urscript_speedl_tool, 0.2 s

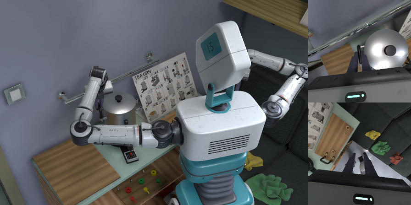R 423 1096 1351, 0 100 0, 92 0 -38, 32. L -265 1112 1269, -12 95 29, 93 0 37, 12. Base. Camera 1384, 1 65 76, 100 -1 0

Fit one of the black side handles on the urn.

speedl(in_tool([0.000, 0.000, 0.000, 0.00, 0.00, 0.00]), a=5) # right
rq_move(190) # right
speedl(in_tool([-0.012, 0.000, 0.043, 0.00, 0.00, 0.00]), a=5) # left
rq_move(255) # left
set_base([0.000, 0.000, 0.00])
